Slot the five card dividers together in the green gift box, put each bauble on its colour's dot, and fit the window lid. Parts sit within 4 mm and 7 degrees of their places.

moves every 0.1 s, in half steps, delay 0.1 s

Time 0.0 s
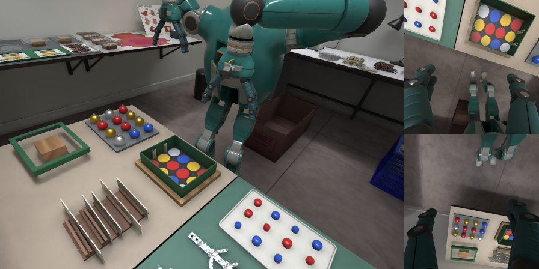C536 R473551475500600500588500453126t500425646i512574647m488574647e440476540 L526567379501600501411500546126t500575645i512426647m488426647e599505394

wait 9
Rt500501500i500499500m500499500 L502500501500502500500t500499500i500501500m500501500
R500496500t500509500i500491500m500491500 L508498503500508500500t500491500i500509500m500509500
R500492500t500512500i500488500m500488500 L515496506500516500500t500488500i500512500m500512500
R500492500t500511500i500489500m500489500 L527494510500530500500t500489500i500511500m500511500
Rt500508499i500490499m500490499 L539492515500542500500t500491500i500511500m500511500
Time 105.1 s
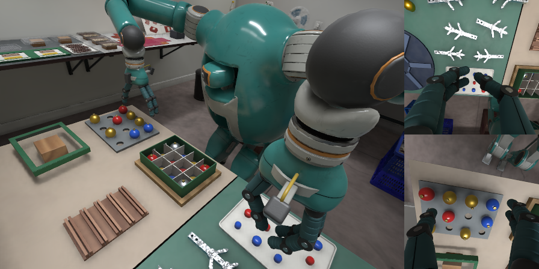C536 R451595424500600500586500450125t500428646i512570647m488570647e422516490 L532568290501600500426501567007t500513646i512488647m488488646e604506310

Rt500511499i500489499m500489499
Rt500508499i500489499m500490499
R500500500t500506500i500489500m500490500
Rt500505500i500488500m500488500
Rt500506500i500487500m500488500
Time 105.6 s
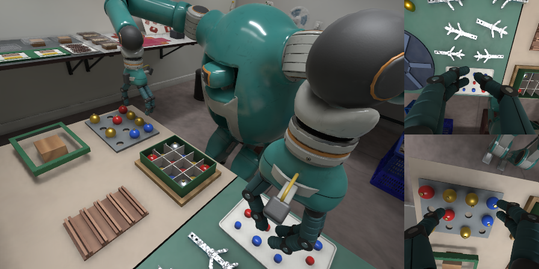C536 R450595423500600500586500450093t500442646i512552646m488553647e421517489 L532568290501600500426501567007t500513646i512488647m488488646e604506310

Rt500508500i500488500m500488500
Rt500509500i500488500m500488500
Rt500509500i500488500m500488500
Rt500509500i500489500m500488500
Rt500509500i500495500m500495500
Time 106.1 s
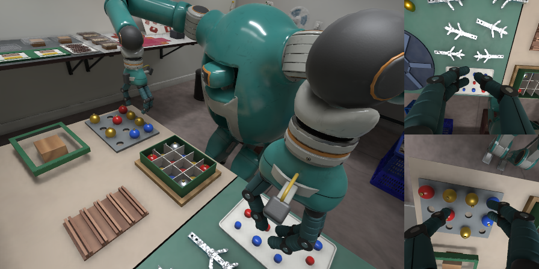C536 R450595423500600500586500450064t500454646i512534646m488536647e421517489 L532568290501600500426501567007t500513646i512488647m488488646e604506310

Rt500509500i500496500m500495500
Rt500512500m500497500
Rt500501500m500498500
Rt500502499i500496499m500496499
Rt500504500i500499500m500499500
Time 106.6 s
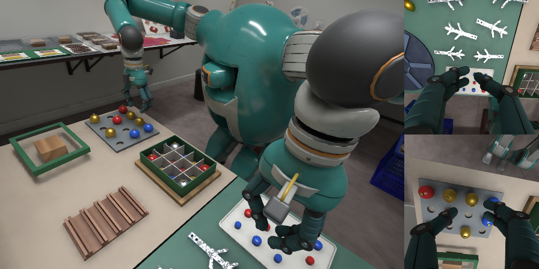C536 R450595423500600500586500450047t500465646i512529647m488529647e421517489 L532568290501600500426501567007t500513646i512488647m488488646e604506310

R500500500503500500500t500505500i500499500m500498500
R498502499508500496500t500504500i500499500m500499500
R498504496516498492500t500503500i500501500m500501500
R498506496524494488500m500501500
R496506495532492484500
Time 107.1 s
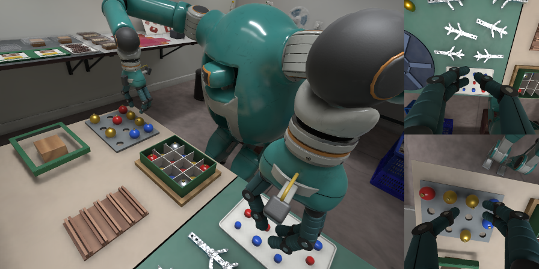C536 R450596423505600508587500451041t500469645i512527646m488528646e421517486 L532568290501600500426501567007t500513646i512488647m488488646e604506310

R495508494537490481500
R498510493537490481500
R499512494532492484500e501516436
R500516497523494490500
R500522497511498496500
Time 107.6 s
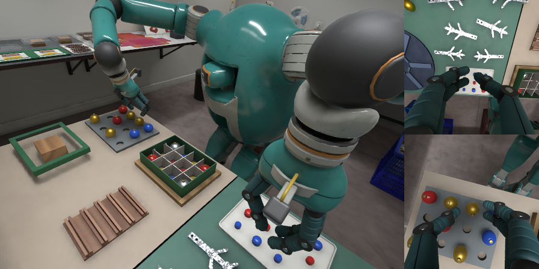C536 R449598422518590539591500458041t500471645i512528646m488528646e420522469 L532568290501600500426501567007t500513646i512488647m488488646e604506310

R500522500
R500510500
hold
hold
R500512500
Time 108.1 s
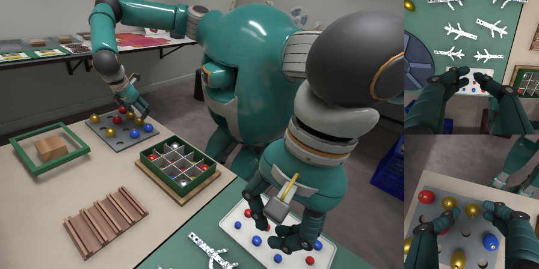C536 R449601422519589541591500458041t500471645i512528646m488528646e420524466 L532568290501600500426501567007t500513646i512488647m488488646e604506310

R500522500
R500528500
R500526497
R501526498
R500524500
